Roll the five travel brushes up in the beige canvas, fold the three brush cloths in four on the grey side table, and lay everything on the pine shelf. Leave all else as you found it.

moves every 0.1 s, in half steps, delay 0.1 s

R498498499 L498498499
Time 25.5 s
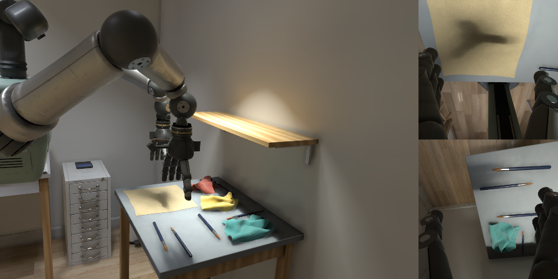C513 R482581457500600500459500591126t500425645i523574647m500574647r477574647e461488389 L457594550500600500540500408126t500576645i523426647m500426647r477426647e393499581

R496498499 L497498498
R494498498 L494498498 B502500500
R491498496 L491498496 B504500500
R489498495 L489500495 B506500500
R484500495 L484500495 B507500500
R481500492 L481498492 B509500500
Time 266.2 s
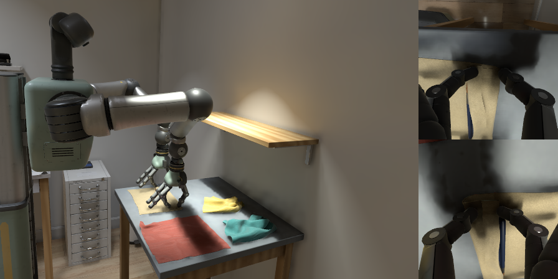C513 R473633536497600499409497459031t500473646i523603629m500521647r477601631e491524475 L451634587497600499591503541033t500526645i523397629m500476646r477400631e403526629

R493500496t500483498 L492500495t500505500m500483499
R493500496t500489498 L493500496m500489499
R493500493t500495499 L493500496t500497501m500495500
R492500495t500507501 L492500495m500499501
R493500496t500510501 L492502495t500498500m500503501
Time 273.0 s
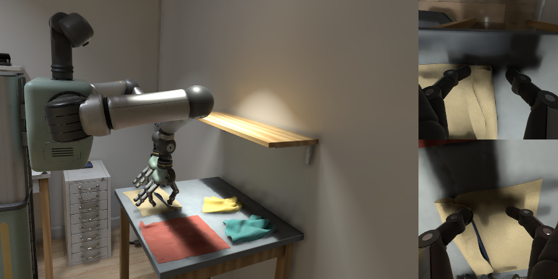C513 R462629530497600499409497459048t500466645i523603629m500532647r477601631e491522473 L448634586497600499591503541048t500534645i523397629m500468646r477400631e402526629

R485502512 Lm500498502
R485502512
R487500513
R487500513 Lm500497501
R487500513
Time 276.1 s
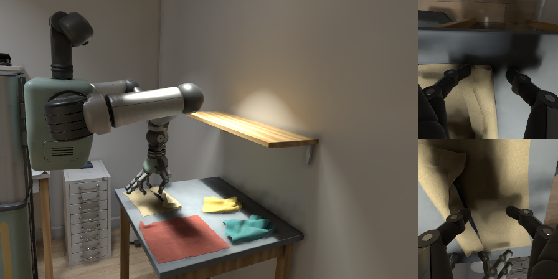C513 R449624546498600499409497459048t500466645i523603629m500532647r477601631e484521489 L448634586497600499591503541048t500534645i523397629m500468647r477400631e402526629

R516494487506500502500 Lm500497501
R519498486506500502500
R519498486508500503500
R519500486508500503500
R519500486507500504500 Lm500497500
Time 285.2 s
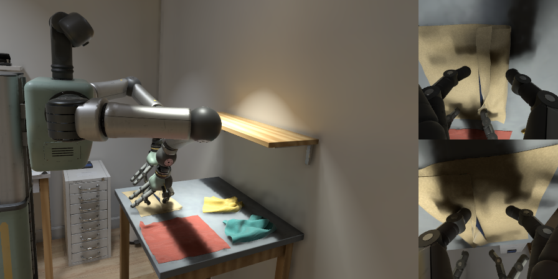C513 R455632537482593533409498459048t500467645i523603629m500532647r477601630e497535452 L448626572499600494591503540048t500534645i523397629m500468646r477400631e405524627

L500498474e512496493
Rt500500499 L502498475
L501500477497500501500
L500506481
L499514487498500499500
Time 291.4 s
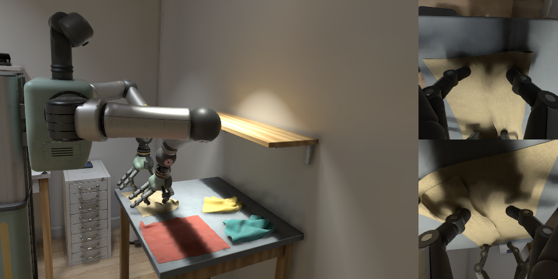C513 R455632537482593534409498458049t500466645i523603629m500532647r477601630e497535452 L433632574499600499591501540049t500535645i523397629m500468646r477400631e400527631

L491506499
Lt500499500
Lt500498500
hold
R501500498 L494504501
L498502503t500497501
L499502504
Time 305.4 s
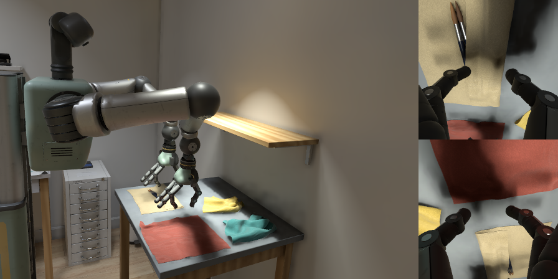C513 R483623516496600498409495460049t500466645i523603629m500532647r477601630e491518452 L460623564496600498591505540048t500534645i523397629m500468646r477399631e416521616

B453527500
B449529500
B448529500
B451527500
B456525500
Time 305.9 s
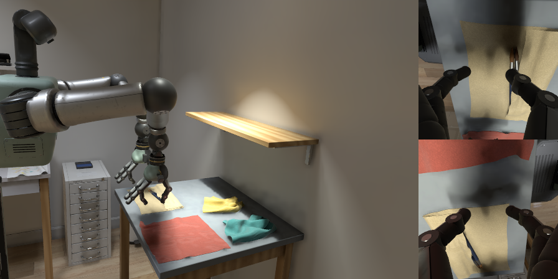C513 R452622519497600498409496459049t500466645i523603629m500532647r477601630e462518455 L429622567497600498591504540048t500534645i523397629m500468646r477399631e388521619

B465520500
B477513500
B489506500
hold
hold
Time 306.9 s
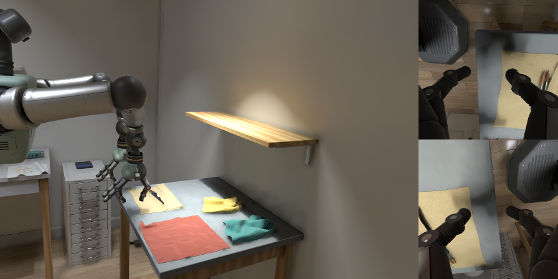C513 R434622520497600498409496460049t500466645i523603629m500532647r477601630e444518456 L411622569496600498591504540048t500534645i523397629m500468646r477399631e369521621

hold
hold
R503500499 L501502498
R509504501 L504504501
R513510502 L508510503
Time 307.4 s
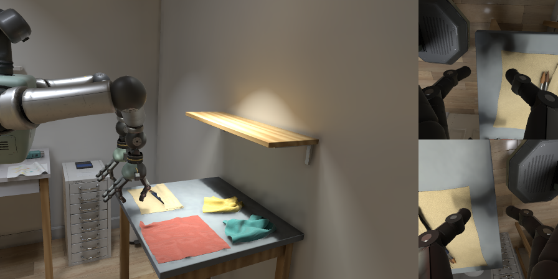C513 R435622520497600498409496460049t500466645i523603629m500532647r477601630e444518456 L411623569496600498591504540048t500534645i523397629m500468646r477399631e369522621

R515512503499500502500 L512512503
R515512503 L511514502499500502500
R515514503 L509516501
R511514502 L506516502
R507514500 L504516501500498500500
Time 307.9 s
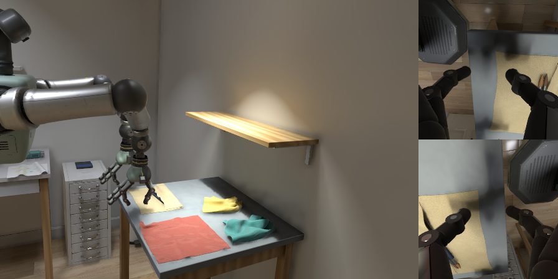C513 R439626521496600498409495459049t500466645i523603629m500532647r477601630e444520458 L414626570495600498591505540048t500534645i523397629m500468646r477399631e371524620

R503516499 L502516501
R503516499 L500516500
R500514500 L498514499
R498512499 L498512499
R498512499 L498510499
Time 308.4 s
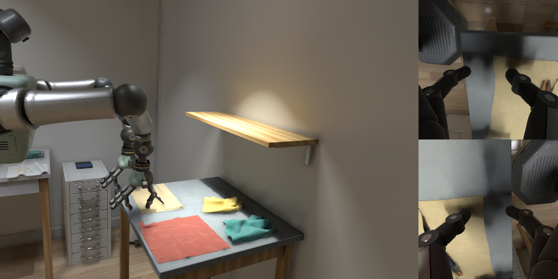C513 R440630522496600498409495460049t500466645i523603629m500532647r477601630e444523459 L415631570495600498591505541048t500534645i523397629m500468646r477399631e372527619

R498508499 L498508499
L498504499
R498500499
hold
hold
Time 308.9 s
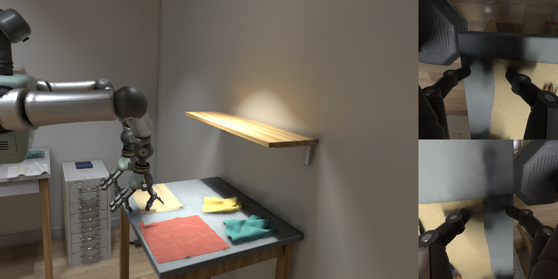C513 R440632522496600498409495460049t500466645i523603629m500532647r477601630e444524459 L415633570495600498591505541048t500534645i523397629m500468646r477399631e372528619

hold
L498500499
R498500499
L498502499
R498502499
L498502499
hold
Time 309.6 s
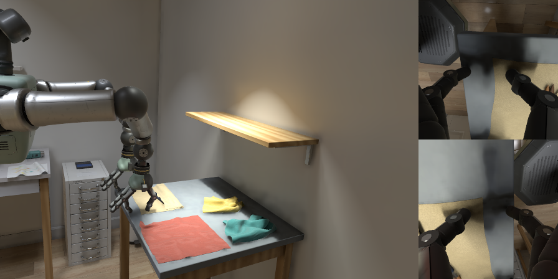C513 R440633522496600498409495460049t500466645i523603629m500532647r477601630e444525459 L415634570495600498591505541048t500534645i523397629m500468646r477399631e372529619

R498500499
R498502499 L497502501
R498502499
R497502501
L498500499
hold
Rt500500501
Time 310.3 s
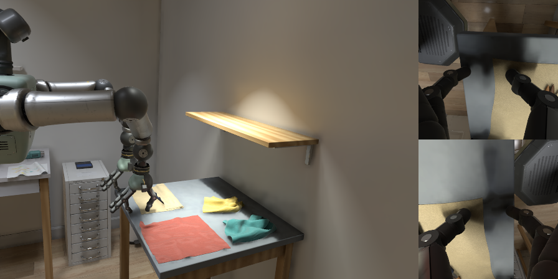C513 R440633522496600498409496460048t500466645i523603629m500532647r477601630e444525460 L415634570496600498591505541048t500534645i523397629m500468646r477399631e372529619

hold
R497502498 L496500499t500500501
R490502493 L489500495
R482500491501498503500 L481500492
R476500489t500501500 L473500490501502498500
R474500488500500500500 L468502486
R477502487501500498500 L472500489501500498500t500498500
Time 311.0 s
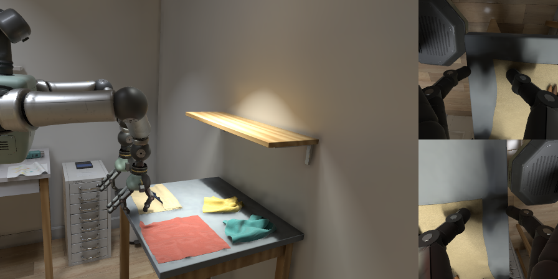C513 R438633521496600498409496459049t500465645i523603629m500532647r477601630e445525458 L412634569496600498591504540049t500535645i523397629m500468646r477399631e372529620

R481502490502500497500 L478500490502500497500
R484502492504500493500 L484502492504500493500
R487502494505500489500t500502499 L487504494505500489500
R487502494506500487500 L487502494506500487500t500499499
R487502494506500487500 L487502494506500487500
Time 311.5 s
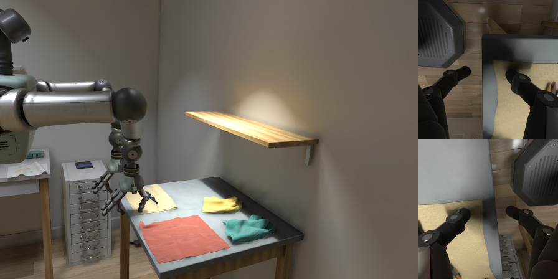C513 R433634518502600501409502459049t500466645i523603629m500532647r477601630e445525455 L407635567502600501591497540048t500534646i523397629m500468646r477399631e370529621

R489504495506500487500t500499500 L489502495506500487500
R491504496504500486500t500499500 L489504495506500487500
R491504496506500487500 L489504495506500487500t500501500
R489504495506500487500 L491504496506500487500
R489504495505500489500 L491504496506500487500
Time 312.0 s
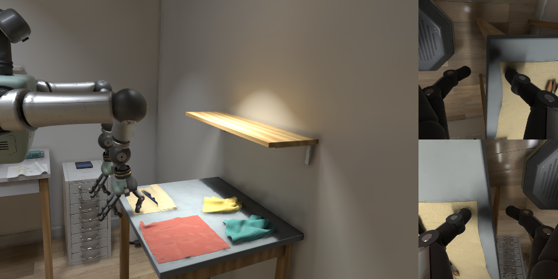C513 R431635517514599507410516460048t500467645i523603629m500532647r477601630e445526455 L405636566514599507590484540047t500533645i523397629m500468646r477399631e371530621

R491506496505500489500 L490504493505500489500
R491506496505500489500 L490504493505500489500
R491506496506500487500 L491504496505500489500
R491504496505500489500 L492504497505500489500
R491504496505500489500 L492504497506500487500
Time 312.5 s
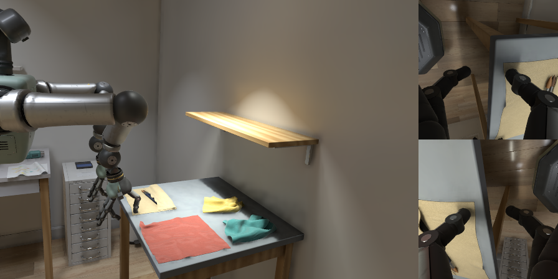C513 R429637517525596512412528461049t500465645i523603629m500532647r477601630e445528457 L403637565525596512588472539048t500534645i523397629m500468646r477399631e373532619

R491504496505500489500t500501501 L491504496506500487500
R492504495505500489500 L492504495505500489500
R492504495505500489500t500502501 L492504495505500489500
R491504496506500487500 L491504496506500487500t500499500
R491504496503500488500t500503500 L491504496506500487500
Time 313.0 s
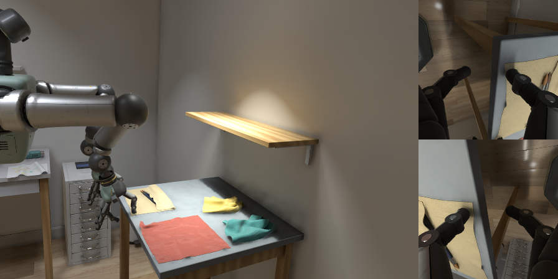C513 R428638516535592517416539463050t500464646i523603629m500532647r477601630e445530461 L401638564536592516584461537049t500534645i523397629m500468646r477399631e376535615

R491504496503500488500t500503499 L491504496505500489500
R492504497505500489500t500504499 L493504496505500489500
R492504497505500489500 L493504496505500489500
R493504496505500489500 L493502496505500489500t500498500
R494504498504500491500 L493502496504500491500
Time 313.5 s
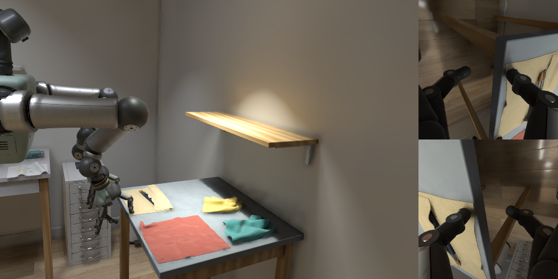C513 R426639515545587521421550465049t500466645i523603629m500532647r477601630e444533468 L400639564546586521579450535049t500535645i523397629m500468646r477399631e382538608

R494502498503500492500 L494502498504500493500
R496502499 L496502499503500495500
R496502499501500498500 Lt500498500
L497500498
R498500499 Lt500497500
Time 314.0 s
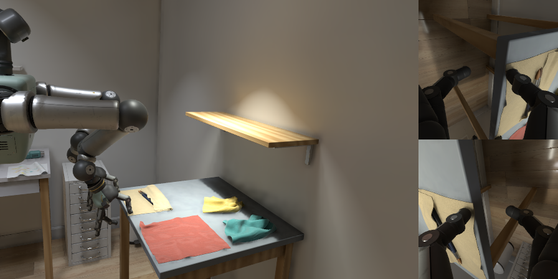C513 R425639515550583523424555466048t500466645i523603629m500532647r477601630e442536474 L399640563551583523576444533049t500535645i523397629m500468646r477399631e386541602

hold
Rt500503499 L498498499
R498496499e499490502 L499494497e500488500
R500492500e497480508 L499492497499500502500e500474500
R500488500497500501500 L499490497498500503500e497470505
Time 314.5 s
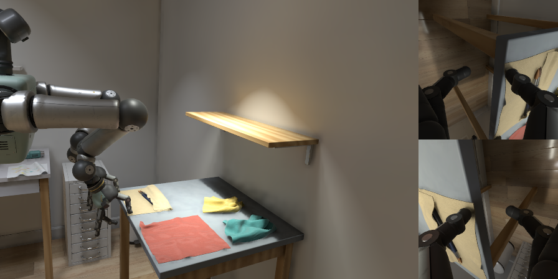C513 R425639515550583523424555466047t500468644i523603629m500532647r477601630e442535475 L399639563551583523576444533048t500533645i523397629m500468646r477399631e386540601

R500488500496500502500t500499500 L501488498498500503500t500501500e495472511
R499490502498500503500t500498501 L503490499498498503500e490486519
R502494501497502505500 L506492502497498505500e479496536
R505496503497502505500 L508496503497500508500e474498540
R507496504498500506500 L510496507498500506500
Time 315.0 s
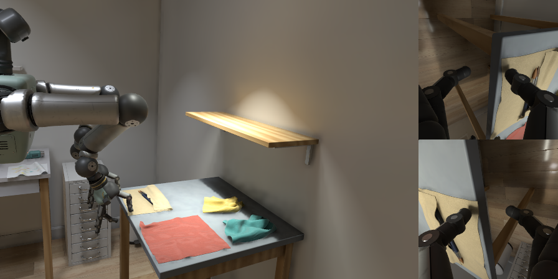C513 R426637515548585520422552465048t500467645i523603629m500532647r477601630e442531474 L401638563547586521578448535048t500533645i523397629m500468646r477399631e384535604

R508494503498500506500 L511494505497500505500
R507496500498500506500 L512496503497500505500
R506498502498500506500 L511496502498500503500
R503498502 L508498503499500502500
R502502501 L503502502
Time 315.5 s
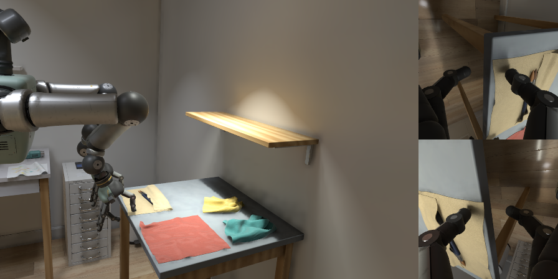C513 R428636516543588519419547464048t500466645i523603629m500532647r477601630e444529467 L404637565543588519580453536048t500533645i523397629m500468646r477399631e380533611

R500506500 L502504501
R500506500 L500506500
R498506499 L498506499
hold
hold
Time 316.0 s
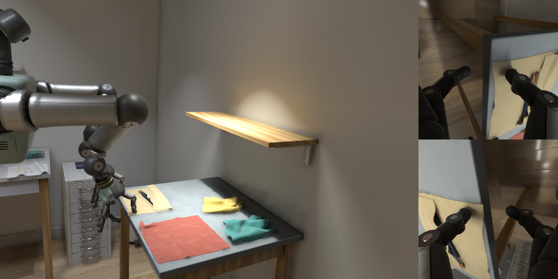C513 R429638516543588519419547464048t500466645i523603629m500532647r477601630e444530466 L405639565543588519580453536048t500533645i523397629m500468646r477399631e379534612

hold
hold
L498500499
hold
R500500500
hold
hold
R498500499
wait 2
L498500499
R496500499 L495500497
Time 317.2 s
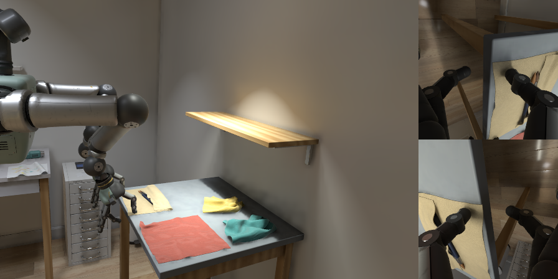C513 R429638516543588519419547464048t500466645i523603629m500532647r477601630e444530466 L404639565543588519580453536048t500533645i523397629m500468646r477399631e379534612

R492500497 L491500496
R491502496 L489500495
R489502495t500501499 L489502495
R489502495 L487502494499502502500
R489502495499498502500 L487502494
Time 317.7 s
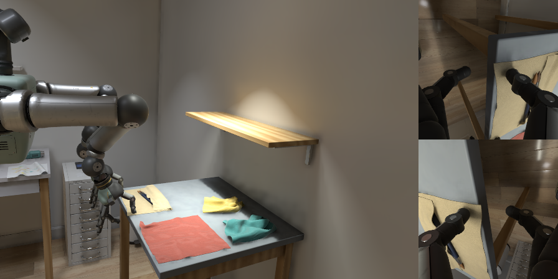C513 R428638516543588519419547464050t500465645i523603629m500532647r477601630e444531467 L403639564543588519580453536049t500535645i523397629m500468646r477399631e380535611

R489502495t500503500 L487502494
R489504495t500503500 L487502494502500501500t500497499
R489504495 L489504495
R489504495t500505500 L491504496t500495499
L491502496
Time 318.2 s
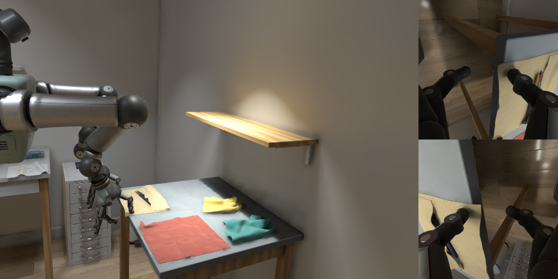C513 R426639515543588519420547464051t500464645i523603629m500532647r477601630e444531468 L400640563543588519581453535051t500537645i523397629m500468646r477399631e381536609

R494504498t500506500 Lt500494500
R494504498 Lt500494500
Rt500507499 Lt500493500
Rt500508499
hold
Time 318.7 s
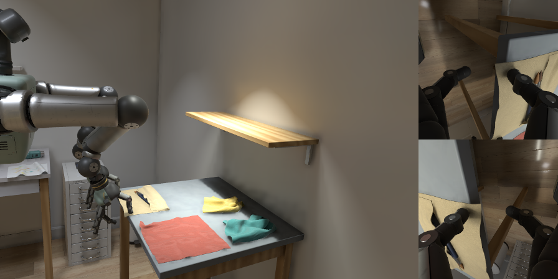C513 R425639515543588519420547464051t500463645i523603629m500532647r477601630e443532469 L399639563543588519581453535050t500536645i523397629m500468646r477399631e381536609

R498502499t500501500m500497500r500501499 Lt500499500m500503500r500498498
R500500500500500500500m500493500 L500500500500500500500m500507500
R502500501501500498500t500499500m500490500 L502498501501500498500t500500499m500510500
R503498502501500498500t500501500 L504496501t500499500
R503496502501502498500t500509499i500498502m500491498r500501499 L504496501499500497500t500491499i500502502m500508498r500498498
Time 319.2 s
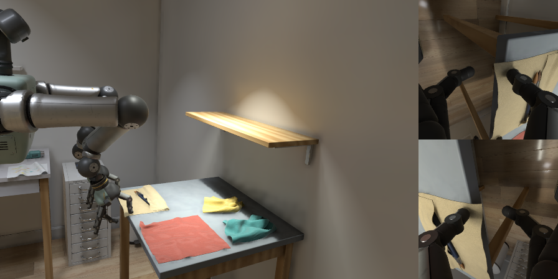C513 R425639515544588520420548464044t500464645i523603629m500525647r477601631e443532469 L400639563544588520580452535043t500535645i523397629m500475646r477400632e382536608

R503494502502502497500t500501500i500500499m500499500r500502498 L504494501501498496500t500499500i500501500m500501500r500497497e504490493
R503492502501500496500t500504500m500498500 L503494502502498497500t500497500m500502500e512478482
R503492502501500496500t500504500i500500499m500498501 L504494501502500497500t500496500m500502501e510480485
R503494502502500497500t500508500 L504494501502500497500t500492501i500497498e507488490
R505494503502500497500t500511500 L504494501501500496500t500489500e503490495
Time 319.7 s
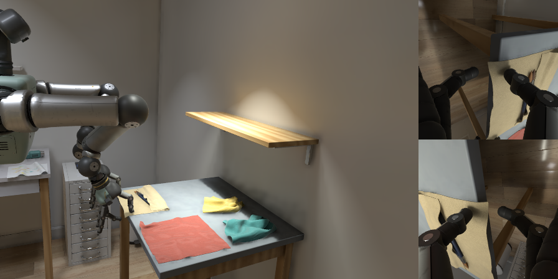C513 R427637515546586520421551465035t500469645i523599632m500521646r477600631e443531471 L401638564546586521579450535035t500531645i523401633m500479646r477401632e383533606

Rt500510498i500503498m500485495r500501499 L503494499t500491498i500497498m500515495r500498498e503494499
Rt500500501i500504496m500499500r500502498 L500496500501500498500t500499500i500498498m500501500r500497497e499500502
R497498501t500500501m500502501 Lt500499500m500498501
Rt500500501m500502501 Lt500499501i500499499r500497498
Rt500503500m500504501r500504496
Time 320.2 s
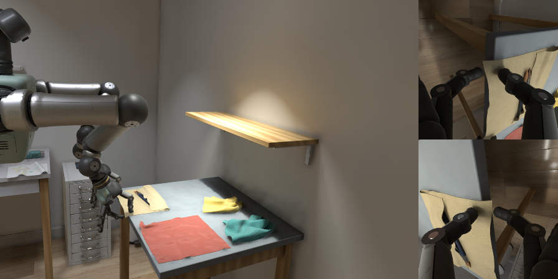C513 R428637516548585521422552465022t500476645i523601630m500516646r477599632e443531471 L402637564548585521578447535022t500523645i523400631m500483646r477401633e384531604

Li500497497r500496496
R498498499
R500498500t500503500m500497500r500503497 L498500499t500497500i500498498m500504500r500498498
R502498501t500505500m500495500 L502500501t500495500m500505500
R503498502t500505500 L503500502t500495500m500505500
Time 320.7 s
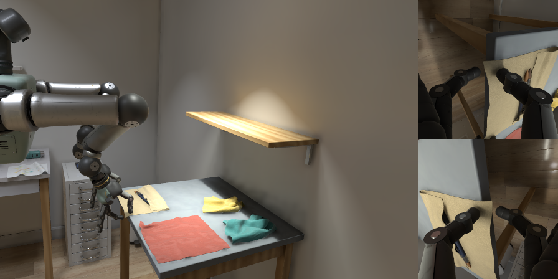C513 R428637516548585521422552465020t500480645i523602629m500517646r477600632e443531471 L403638564548585521578448535020t500520645i523399631m500482647r477398629e384531604

R502496501t500505500m500495500 L503498499t500495500m500505500
R502494501t500505500m500495500 L500496500499500502500t500495500m500505500
R502494501499500502500t500505500m500495500 L500492500t500495500m500505500
R500492500t500505500m500495500 L500490500498500503500t500495500m500506500
R498488499501500503500t500506500m500494500 L500488500t500495500m500506500
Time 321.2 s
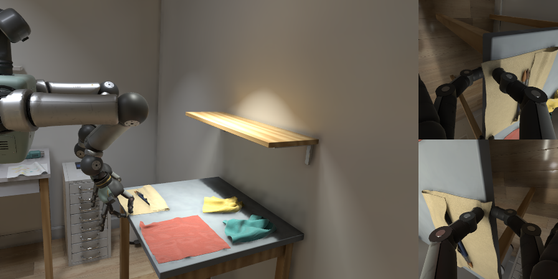C513 R429636517547586521422551465008t500485645i523602629m500511647r477599632e443530469 L403637565547586521578449535007t500514645i523400631m500490647r477397629e383530606

R498490499m500493499 L500490500501500503500t500495500m500506500
R498494499499500502500t500506499m500493499 Lt500495500m500506500
Rt500506499m500493499 Lt500494500m500506500
Rt500506499m500493499 Lm500506499
Rt500506498m500490496r500503497 Lt500497499m500505498
Rt500517492i500497502m500475486r500501499 L497498498t500487494i500499499m500521490r500503503
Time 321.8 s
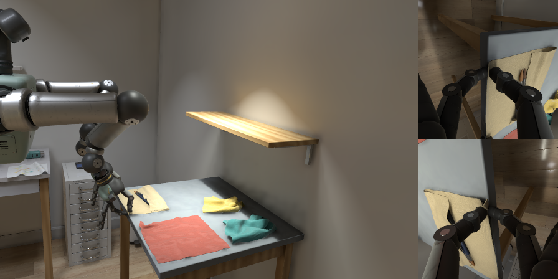C513 R429634517546587520421550465000t500489646i523602629m500507649r477599632e444528467 L404635565545587521579450535000t500510647i523400631m500493649r477397629e382529607

Rt500526485i500495504m500463474r500498502 Lt500478488i500502502m500534479r500506505
Rt500529483i500494505m500460470r500495504 Lt500471483i500506504m500542469
Ri500494505r500494504 Li500507506r500506505
Ri500494505m500460471r500494504 Li500507505r500506505
Ri500493505r500494504 Li500507504r500506505
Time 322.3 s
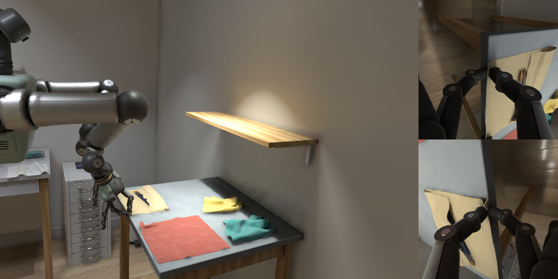C513 R429634517546587520421550465000t500490646i523596634m500507648r477593637e444528468 L404635565546587521579450535000t500510646i523406636m500494649r477403634e382528607

Ri500493504r500493504 Li500507504r500507505
Ri500493504r500493504 Li500507504r500506504
R497496501i500493504r500494503 L498496499499500502500i500507504r500503502
R499490502499500502500i500494503r500494503 L500490500i500507504r500504502
R502484501498500503500i500495503r500495503 L502484501498500503500i500507503r500504502
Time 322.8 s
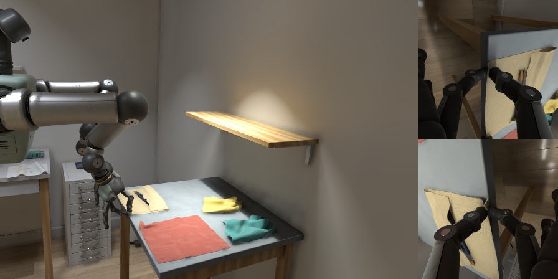C513 R429634517546587520421550465000t500490646i523586640m500507648r477584642e443528468 L404635565545587520579451535000t500510646i523416642m500494649r477411640e382528607

R503480502497500505500i500495503r500495502 L502478501497500505500i500505502
R503476502497500508500 L503476502497500505500r500504502
R505476503497500508500i500495503 L505476503496502507500r500504502
R507476504496500507500r500499500 L506476502497502508500r500504502
R509476504496500507500 L508476503497500508500r500504502
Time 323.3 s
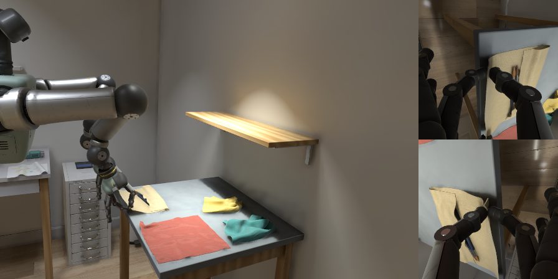C513 R431629518540590518418544463000t500490646i523579644m500507648r477578645e444523463 L405629565540590517582456536000t500510646i523422645m500494649r477417643e377523612

R509476504497500508500 L511476505496498507500
R511478505497500508500 L513476506496500507500r500503501
R511480505497500508500 L511478505497500508500
R513480506497500508500 L513482506497500508500r500502501
R514482504497500508500 L514484504496500509500
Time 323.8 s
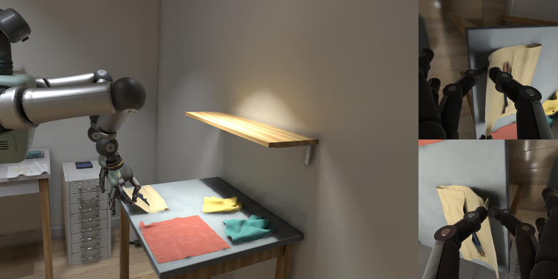C513 R434623519534593515415537462000t500490646i523578645m500507648r477578645e444519457 L408623567534593515585463538000t500510646i523422645m500494649r477422645e372518617

R516484505496500509500 L516482505496500509500
R516484508495500508500e497486493 L514484507497500508500e488486507
R516484508496500507500e497486498 L516484508496500507500e489486505
R514486507497500508500 L516486508496500507500
R517488507497500508500 L519486508497500508500
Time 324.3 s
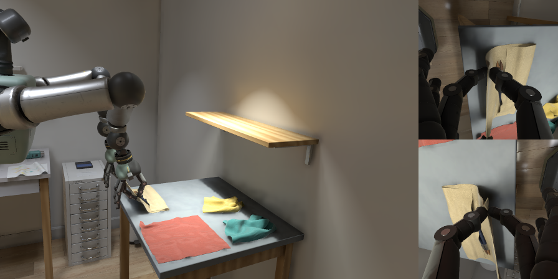C513 R438619521526596512413529461000t500490646i523578645m500507648r477578645e443515454 L413619569526596511588471539000t500510646i523422645m500494649r477422645e369515619

R519490508497500508500 L517490507497500508500
R521490509497500508500 L519490508496500507500
R521490509497500508500 L521492509496500507500
R519490510496500507500 L519492510497500508500
R521492509496500507500 L519492510497500508500
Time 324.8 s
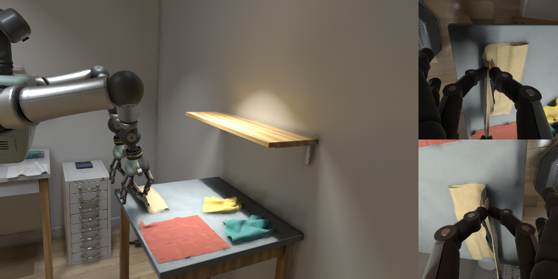C513 R444616524519598509411521460000t500490646i523578645m500507648r477578645e443514453 L418617571519598508589479540000t500509646i523422645m500494649r477422645e368513620

R521492509498500506500 L521492509497500508500
R519490508498500506500 L519490508498500506500
R517488507497500505500 L517488507497500505500
R514486507497500505500 L517486507497500505500
R514484507498500506500 L516484508497500505500
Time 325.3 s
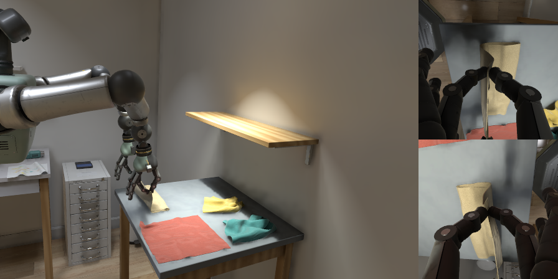C513 R449614526513599506410514459000t500490646i523578645m500507648r477578645e443514455 L424615573513599505591486540000t500509646i523422645m500494649r477422645e369513619

R516484505498500506500 L514482507498500506500
R514484504498500503500 L513482506499500504500
R509484504498500503500 L509486504
R505488503 L505488503499500502500
R503492502 L503492502
